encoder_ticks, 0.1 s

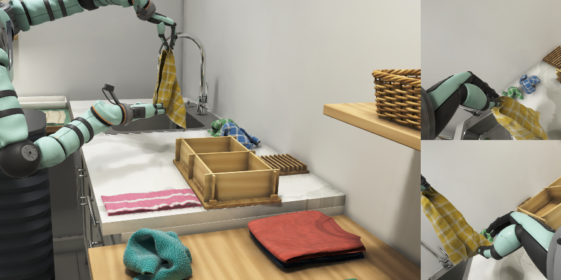R joints 12 28 -34 115 -16 -33 147, 481 -68 154, 50 86 -6, 87 -50 0, 32, tips 13 17 105, 18 62 106, 3 61 105. L joints 106 32 -77 87 94 -106 121, 547 -9 336, 18 3 -98, -97 -17 -18, 0, tips 12 -32 105, 18 -44 106, 4 -43 106. Torso joints 361. Base. Camera 167 -1450 443, 33 90 -27, 94 -34 3
2180,2364,1660,3356,1868,1674,3725,32,13,17,105,18,62,106,3,61,105,3253,2412,1168,3040,3118,839,3430,0,12,-32,105,18,-44,106,4,-43,106,361,0,0,2048

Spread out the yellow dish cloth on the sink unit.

2207,2409,1651,3348,1912,1718,3715,32,13,17,105,18,62,106,3,61,106,3222,2447,1204,3079,3076,901,3322,0,14,-46,101,17,-36,103,4,-39,104,360,0,0,2048
